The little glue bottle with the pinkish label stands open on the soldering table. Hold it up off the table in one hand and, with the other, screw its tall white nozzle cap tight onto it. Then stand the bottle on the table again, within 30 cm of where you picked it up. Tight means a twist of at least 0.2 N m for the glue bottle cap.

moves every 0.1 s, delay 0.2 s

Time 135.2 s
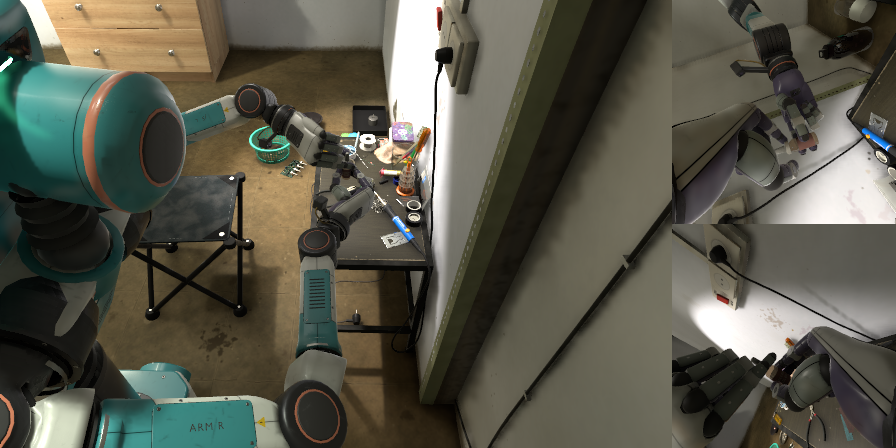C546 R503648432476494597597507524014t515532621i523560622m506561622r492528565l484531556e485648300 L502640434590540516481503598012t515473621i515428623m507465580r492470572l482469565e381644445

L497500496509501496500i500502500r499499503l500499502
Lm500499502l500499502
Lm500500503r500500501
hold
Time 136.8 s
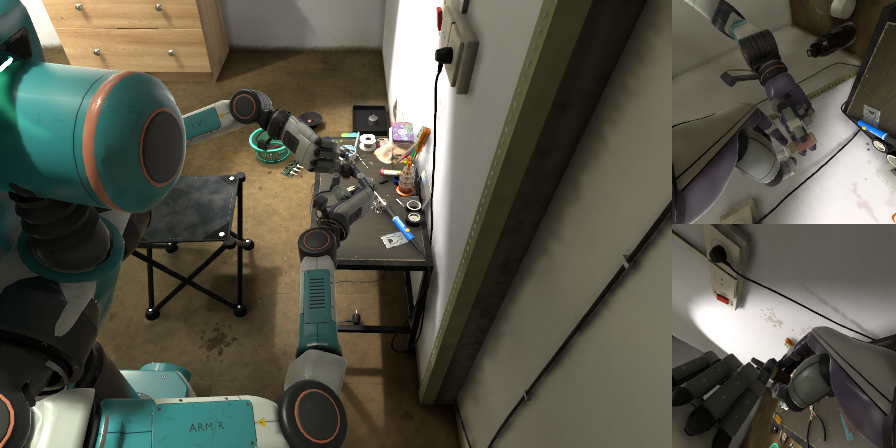C546 R503648432476494597597507524014t514532621i523560622m506561622r492528565l484531556e485648300 L501640433592533520482492598005t515467622i515430622m507464587r491468578l482468570e378645442

Lt500497500i500496500
Lt500499499i500501500m500500499
Lt501493497i501508500m500501497r500501497l501500498
Lt502486494i502515499m500502496r500501496l502501496
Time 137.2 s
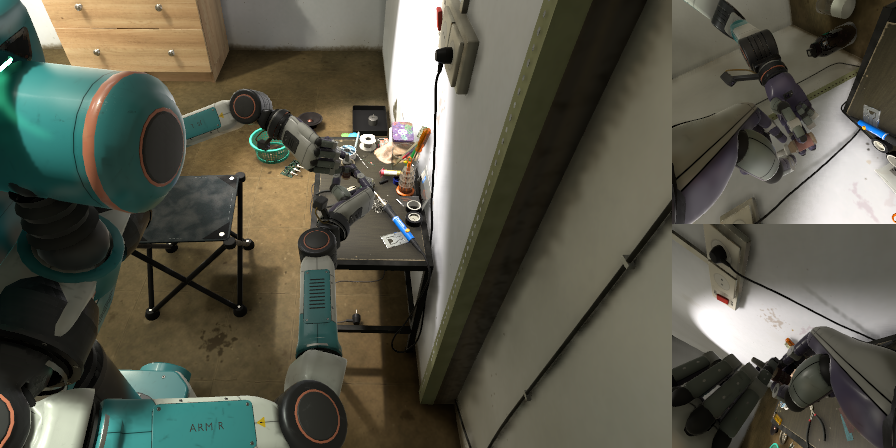C546 R503648432476494597597507524014t514532621i523560622m506561622r492528565l484531556e485648300 L501640433592533520482492598005t515464622i515425622m507464587r491468578l482468570e378645442

Lt502484493i502516497m500502496r500501496
Lt503482492i502518496m500502496r500501496l502501496
L500499499t504472484i503529490m500502496r500501496l502500496
Rt503516495l500500501 L501499499t505470482i504531489m500501496r500501496l501500496
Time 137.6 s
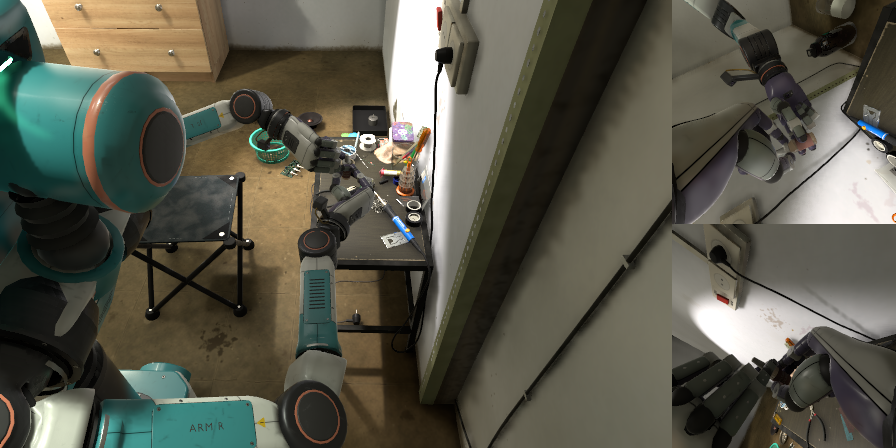C546 R503648432476494597597507524014t514532621i523560622m506562623r492528565l484531556e485648300 L501640434592533520482492598000t516461620i516432623m507465583r491469575l483469567e378645442

Lt505467481i506532488m500501496r500501496l501501496
L500499499i506533488m500501496r500501496l500501496
Lm500501496r500501496
Lm500501496r500501496l500499498
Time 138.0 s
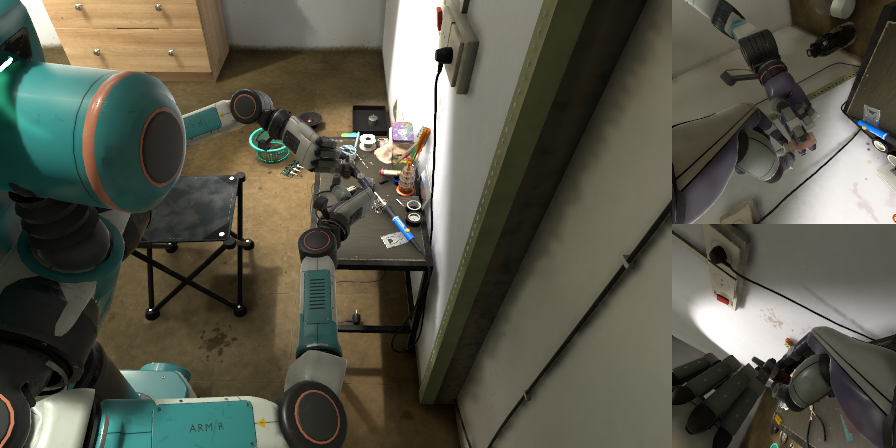C546 R504648432476494597597507524014t515532621i523560622m506562623r492528565l483531556e485648300 L502640433592533520482492598000t515460620i515433622m507467579r492471571l483469561e379645443

Lm500501496r500500496
Lm500501496r500500496l501499499
hold
Lm500500497r500500497
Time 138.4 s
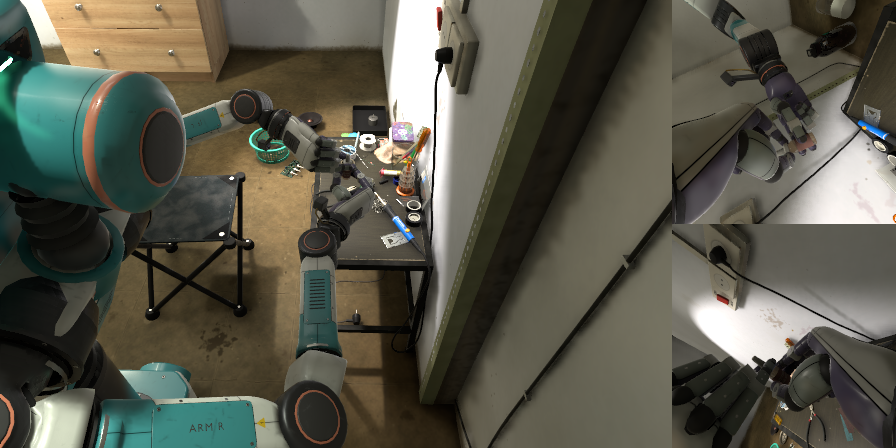C546 R504648432476494597597507524014t515532621i523560622m506561623r492528564l483531556e485648300 L502640433592533520482492598000t515461621i515433622m507468574r492472567l483469558e379645443

hold
L500499500
L500499501500502501500
L501500503500517503500
L503500505499532505500
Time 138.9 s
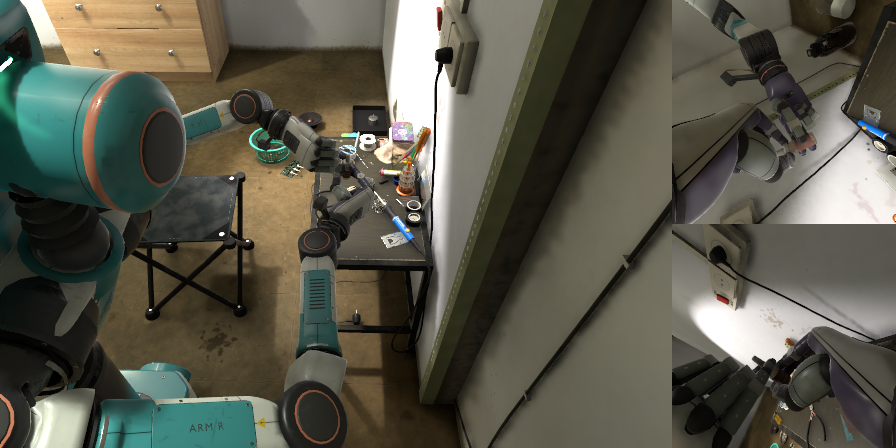C546 R503648432476494597597507524014t515532622i523560622m506561623r492528564l483531556e485648300 L501640433592534519483492598000t515460621i515433622m507468570r492471565l483469556e379644443

L504499506498540506500
L504498505498539506500
L503498503498524503500
Rt501517493m500495498 L501498501499508501500t505470482i506535486
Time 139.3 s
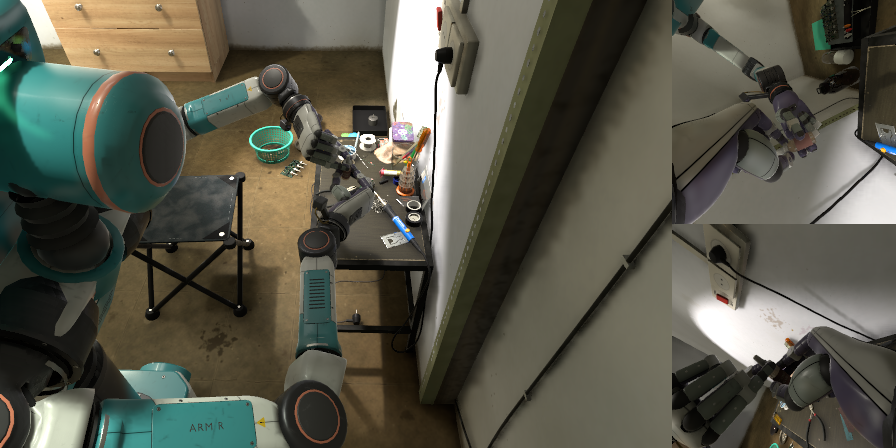C546 R503648432477494597597507524013t515531622i523559622m506560622r492528564l483531556e485648300 L503640434586541469536494593000t515459620i515432623m507468570r492471565l483469556e397637455

hold
hold
Rt501512496i499494499m500496499 Lt504473484i505532488
Rt500504499i500498500m500498500r500500499l500500501 Lt503476487i504528491
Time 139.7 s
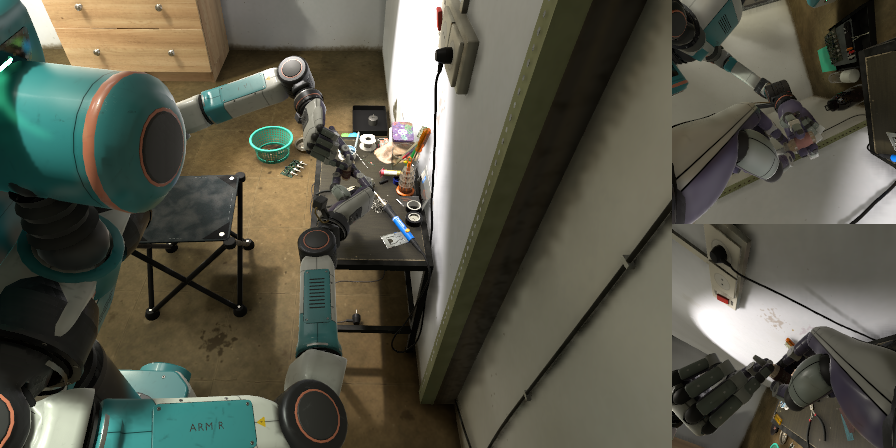C546 R503648433476494597597507524012t515532621i523559622m506560622r492528564l483531556e485648300 L503640434583541463542495590000t516459620i516432623m507468570r492471565l483469556e400635456

Rt500499500i500501500m499500500r500499500l501500500 Lt502479490i504524493
Rm500501499r499500500l501500500 Lt502481491i503522494
Rt500499500i500501500m500501499r500501500l501500500 Lt501483492i500521494
Ri500501500r500501500l499500500 Lt501484493i501520495
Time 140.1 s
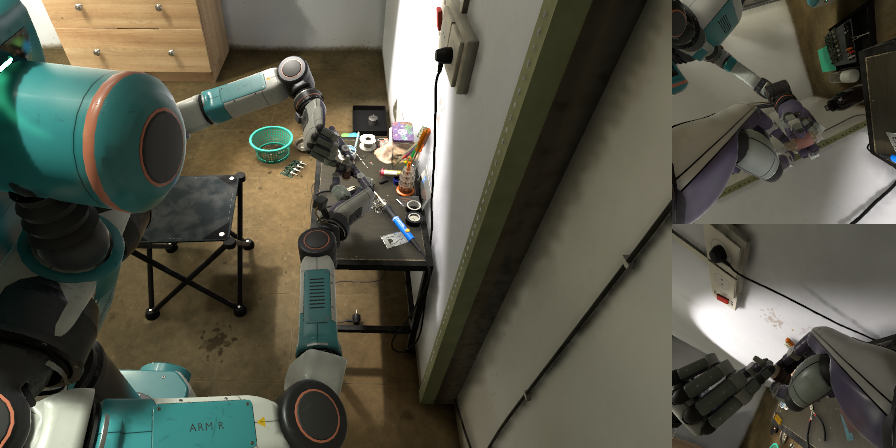C546 R503648433476494597597507524015t515531622i523560622m506562622r492528565l483531556e485648300 L503640434583541463542495591000t516459620i518431623m507468570r492471565l483469556e400635456

Rt500497500i500503500m500503500r500500499l499500500 Lt501485493i501519495m500499500
Rt500494500i500509501m500507501r500500503l500499504
Rt500496500i500508500r500501505l501499506 Li502518496
Rr500501506l500500508 Lt501486494
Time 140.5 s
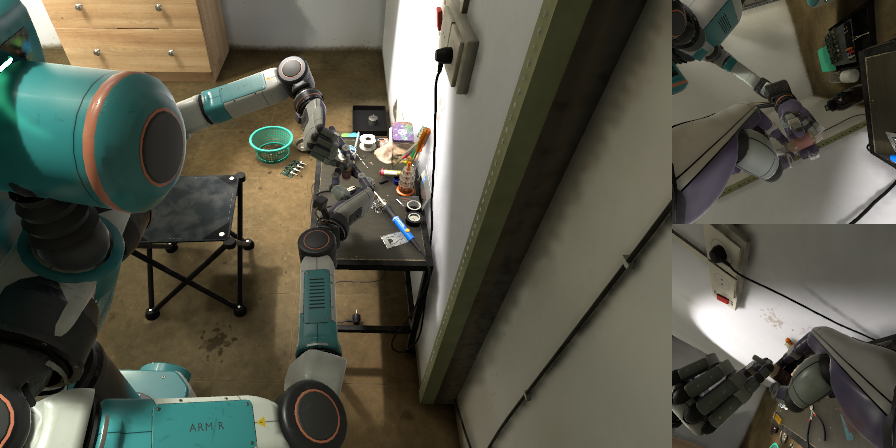C546 R503648432476494597597507524022t515528622i523565623m506565622r492529566l482530557e485648300 L503640434583541463542495591000t515460620i515431623m507467570r492471565l483469556e400635456

Rl500502509
Rm500501500r499501503 Li503518496
Rr499501503l500501503
Rr500501503l500501502 Li503517496
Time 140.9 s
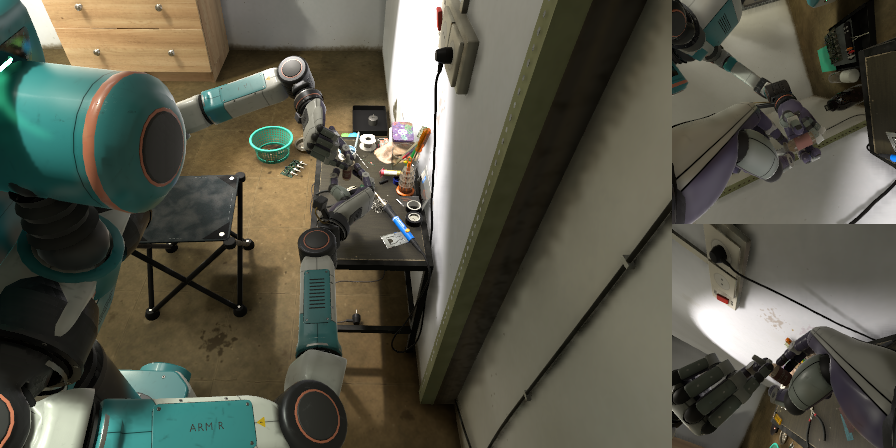C546 R503648432476494597597507524029t515526622i523570623m506569623r492530573l482531566e485648300 L503640434583541463542495591000t515460620i515431623m507467570r492471565l483469556e400635456

Rr500501503l500501502 L499500500
Rl500501502 L499500500499495500500
Rr500500502l500501502 L498500500499488499500
L497500499498480498500
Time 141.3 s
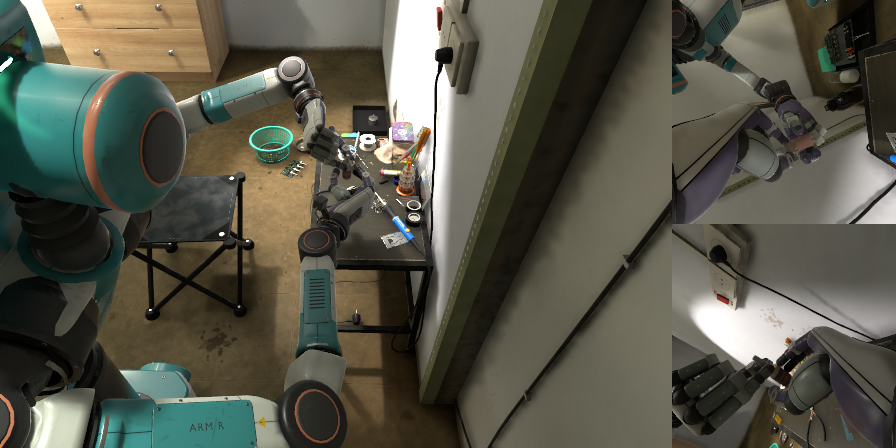C546 R503648432476494597597507524029t515525622i523570623m506569623r492531577l482532568e485648300 L503640434584541465539496592000t515460621i516431623m507467570r492471565l483469556e399636456

L497500499497474498500
Rl500500501 L497500499497472498500
L498499499497474497500
L498499499497481497500
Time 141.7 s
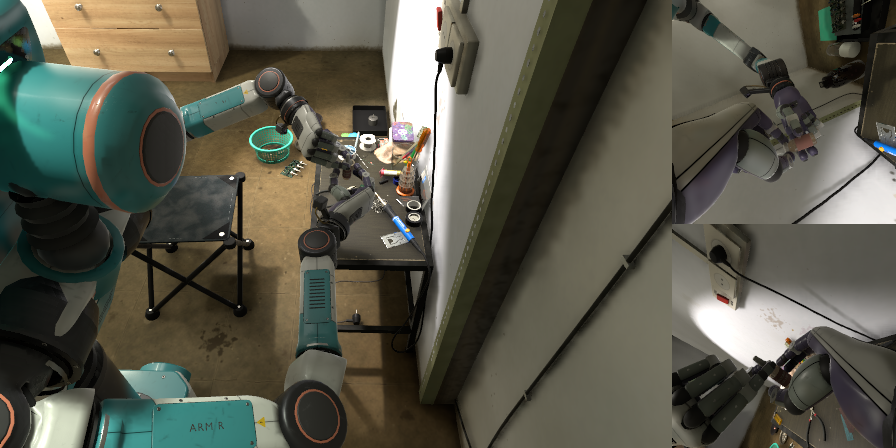C546 R503648432476494597597507524029t515525622i523570623m506569623r492531578l482533570e485648300 L502641435592538496504499600000t515460621i516431623m507467570r492471565l483469556e386642448

L498499499498489498500
L499499500499495499500
L500499500500498500500
hold
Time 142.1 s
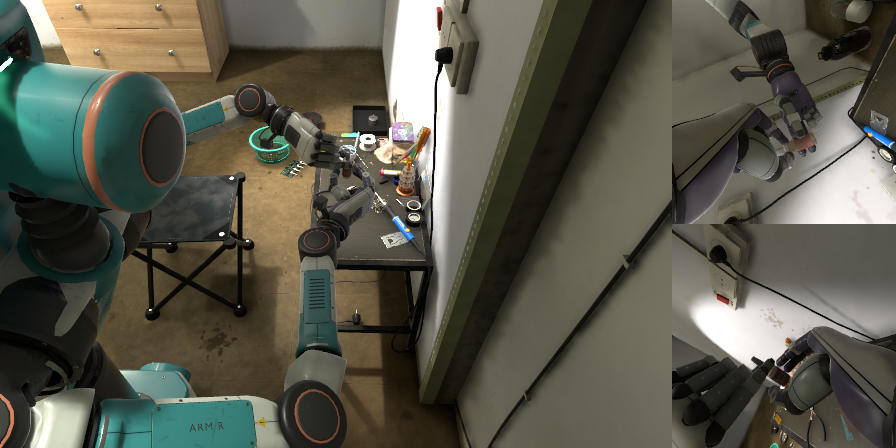C546 R503648432476494597597507524029t515525622i523570623m506569623r492531578l481533570e485648300 L502640435592536514484502599000t515460621i516431623m507467570r492471565l483469556e379644444

hold
hold
Rt500503500i500498500m500497500 Lt504477489i503527492m500500501
Rt500505500i500497500m500495500 Lt505471483i504534487l500500501
Ri500497500 Lt506470482i505535486
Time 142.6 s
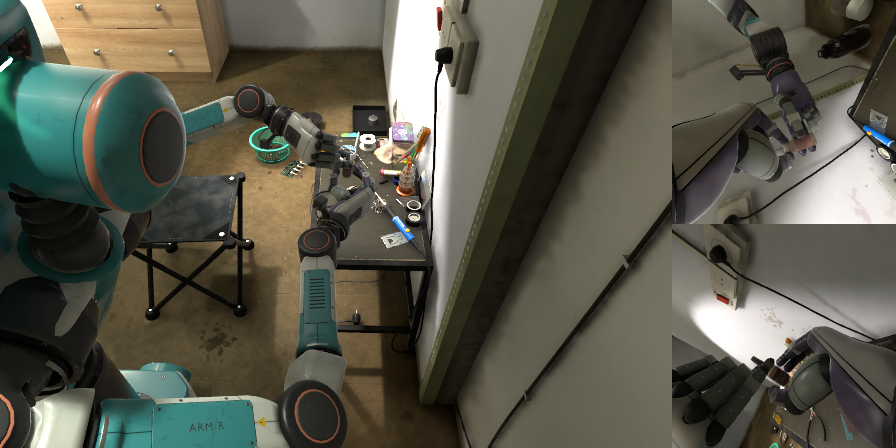C546 R503648432476494597597507524028t515526622i523569623m506569623r492531578l481533570e485648300 L502640435592536515484502599000t515459620i516431623m507467570r492471565l483469556e379644444

Rt500504500i500497500m500495500 Li505536486m500500499
Rt500504500i500497500m500495500
Rt500504500i500497500m500495500
Rt500499500i500497500m500501500
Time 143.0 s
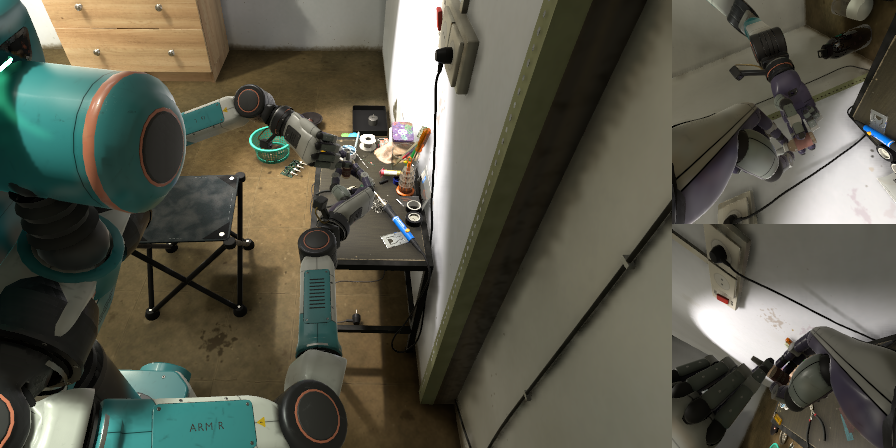C546 R503648432476494597597507524018t515531622i523565623m506563623r492531578l481533570e485648300 L502640435592536515484502599000t515459620i515432622m507467570r492471564l483469556e379644444

Ri500497500
Ri500496500
Rt501507498i500498500m500496499r500500499l501500500
Rt502522492i499491498m499488496r500499497l501499498
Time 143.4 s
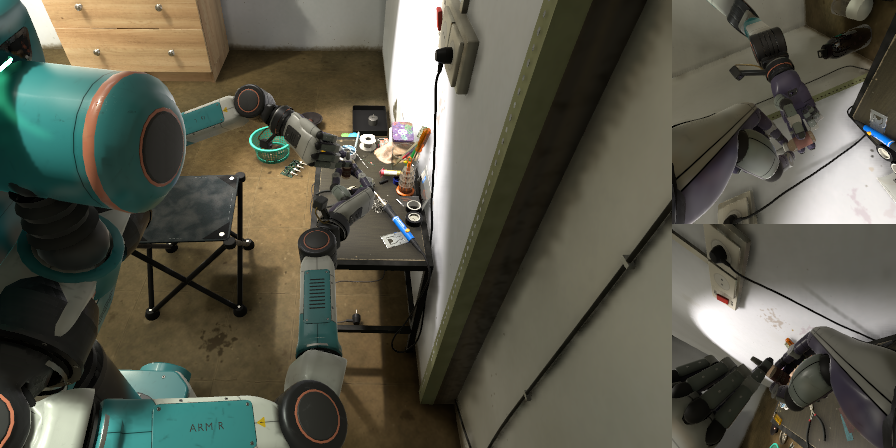C546 R503648432476494597597507524018t515530622i523563623m506564623r492531578l481533570e485648300 L502640435592536515484502599000t516459620i515432622m507467570r492471564l483469556e379644444

Rt504533484i498484495m499482492r500499496l501499496
Rt505535481i497481494m499481491r500499496l502499496
Rt505536481i497481493m498480490r500499496l502500496
Rt505535481i496480493r500499496l502500496 Lt503470483
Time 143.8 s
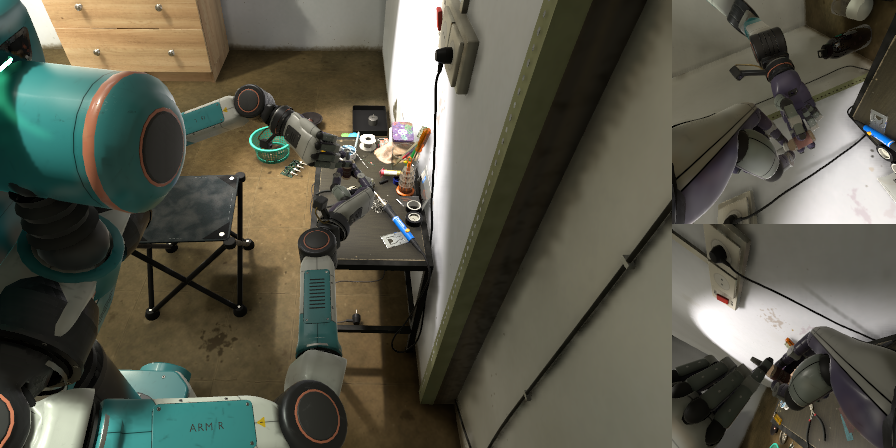C546 R503648432476494597597507524012t515534621i524561623m507561623r492530575l482532567e485648300 L502640435592536514484502599000t516459620i515432622m507467570r492471564l483469556e379644444

Rr500499496l501499496
Rr500499496l500499496
Rt506535481r500499496l500499496
Rr500499496
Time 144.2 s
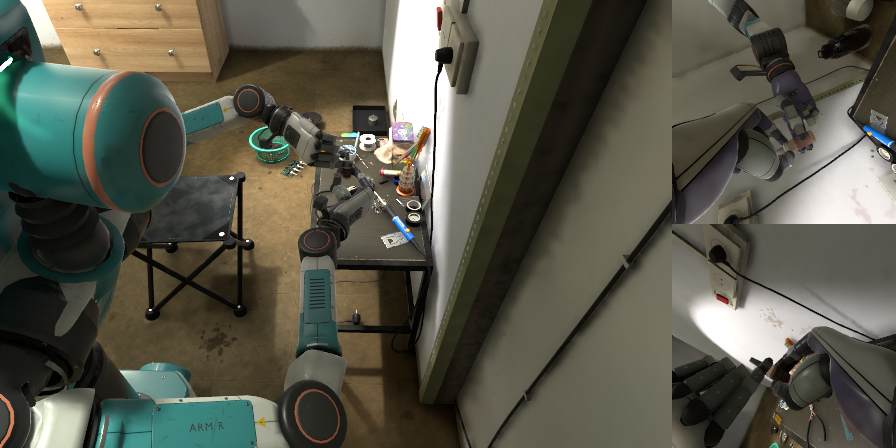C546 R503648432476494597597507524012t515534621i523561623m511561623r492529571l484531561e485648300 L502640435592536514484502599000t516459620i515432622m507467570r492471564l483469556e379644444

Rm494480489r500499496l500500498
hold
Rr500500497l500501499
hold
hold
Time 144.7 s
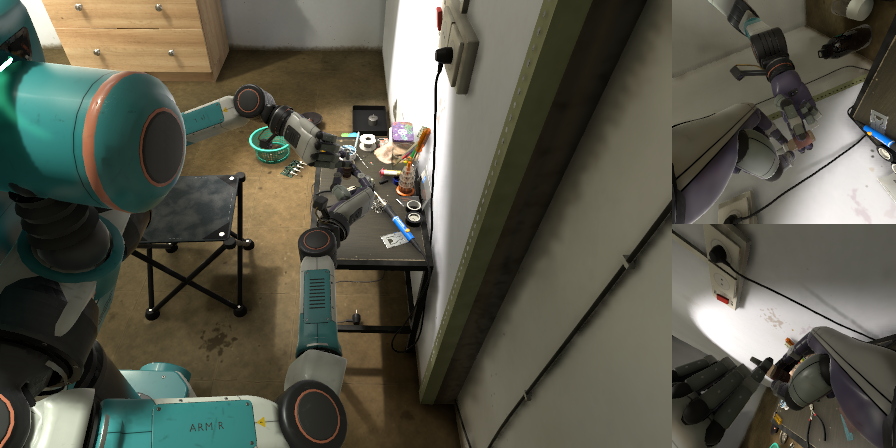C546 R503648433476494597597507524012t515534621i523561623m510561623r492528566l483531557e485648300 L502640435592536514484502599000t516459621i515432622m507467570r492471564l483469556e379644444

Ri498481493m495479489r500501498 L501501503500516500500
L502501506499533500500
L504501507499539499500
Rt507537479i496483494m501483491r500500498 L504499506499537498500t503472483i507537485
Ri495485495m502485493 L503498504499523499500
